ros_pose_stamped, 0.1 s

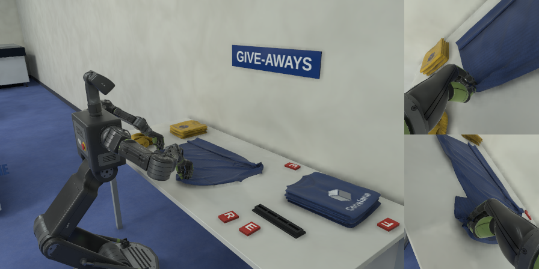R 356 -236 29, 2 0 -100, 84 55 1, 0, tips 16 47 121, 21 59 126, 2 53 124, -13 49 122, -28 51 109. L 451 221 22, 3 -1 -100, -100 -4 -3, 0, tips 17 -49 120, 23 -62 126, 3 -51 123, -13 -51 122, -28 -53 110. Base. Camera -413 -1606 828, 52 79 -34, 83 -56 -3
right_pose: {position: {x: 0.3557, y: -0.2364, z: 0.0295}, orientation: {x: 0.475, y: 0.880, z: 0.003, w: 0.007}}
right_gripper: {position: 0.0000}
right_thumb: {thumb_x: 0.0164, thumb_y: 0.0470, thumb_z: 0.1205}
right_index: {index_x: 0.0207, index_y: 0.0593, index_z: 0.1263}
right_middle: {middle_x: 0.0022, middle_y: 0.0526, middle_z: 0.1241}
right_ring: {ring_x: -0.0128, ring_y: 0.0493, ring_z: 0.1217}
right_little: {little_x: -0.0280, little_y: 0.0514, little_z: 0.1093}
left_pose: {position: {x: 0.4505, y: 0.2212, z: 0.0221}, orientation: {x: -0.720, y: 0.694, z: -0.015, w: 0.005}}
left_gripper: {position: 0.0000}
left_thumb: {thumb_x: 0.0174, thumb_y: -0.0492, thumb_z: 0.1204}
left_index: {index_x: 0.0231, index_y: -0.0616, index_z: 0.1264}
left_middle: {middle_x: 0.0035, middle_y: -0.0509, middle_z: 0.1229}
left_ring: {ring_x: -0.0125, ring_y: -0.0508, ring_z: 0.1218}
left_little: {little_x: -0.0280, little_y: -0.0529, little_z: 0.1096}
base: {forward: 0.0000, left: 0.0000, turn_left: 0.000}

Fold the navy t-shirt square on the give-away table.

right_pose: {position: {x: 0.3644, y: -0.2363, z: 0.0486}, orientation: {x: 0.475, y: 0.880, z: 0.003, w: 0.007}}
right_thumb: {thumb_x: 0.0217, thumb_y: 0.0794, thumb_z: 0.0995}
right_index: {index_x: 0.0195, index_y: 0.0296, index_z: 0.1120}
right_middle: {middle_x: 0.0053, middle_y: 0.0416, middle_z: 0.1191}
right_ring: {ring_x: -0.0128, ring_y: 0.0483, ring_z: 0.1217}
right_little: {little_x: -0.0279, little_y: 0.0507, little_z: 0.1093}
left_pose: {position: {x: 0.4532, y: 0.2211, z: 0.0332}, orientation: {x: -0.720, y: 0.694, z: -0.016, w: 0.006}}
left_thumb: {thumb_x: 0.0216, thumb_y: -0.0804, thumb_z: 0.0993}
left_index: {index_x: 0.0191, index_y: -0.0321, index_z: 0.1128}
left_middle: {middle_x: 0.0045, middle_y: -0.0439, middle_z: 0.1191}
left_ring: {ring_x: -0.0125, ring_y: -0.0511, ring_z: 0.1218}
left_little: {little_x: -0.0278, little_y: -0.0535, little_z: 0.1096}
